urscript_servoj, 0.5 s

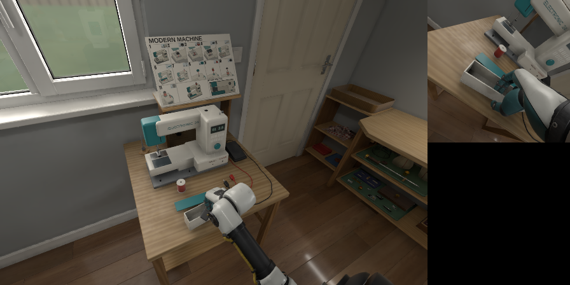R joints 0 17 117 12 -75 9, 437 -296 768, 1 0 -100, 100 -2 1, 24, tips 15 27 124, 23 66 125, 6 66 125, -10 40 66, -21 39 60. Torso joints 302. Base. Head -33 34. Camera 99 -52 1415, 66 -45 -61, -54 -84 4
servoj([-0.0067, 0.2961, 2.0457, 0.2140, -1.3040, 0.1597])
rq_move(192)
set_thumb([0.015, 0.027, 0.124])
set_index([0.023, 0.066, 0.125])
set_middle([0.006, 0.066, 0.125])
set_ring([-0.010, 0.040, 0.066])
set_little([-0.021, 0.039, 0.060])
set_torso([0.302])
set_base([0.000, 0.000, 0.0000])
set_head([-0.5743, 0.5929])

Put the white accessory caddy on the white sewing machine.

servoj([-0.0058, 0.2960, 2.0455, 0.2151, -1.3045, 0.1590])
rq_move(224)
set_thumb([0.015, 0.035, 0.124])
set_index([0.024, 0.059, 0.126])
set_middle([0.006, 0.059, 0.125])
set_ring([-0.009, 0.040, 0.066])
set_little([-0.021, 0.038, 0.059])
set_base([0.000, 0.000, -0.0003])
set_head([-0.5715, 0.5931])
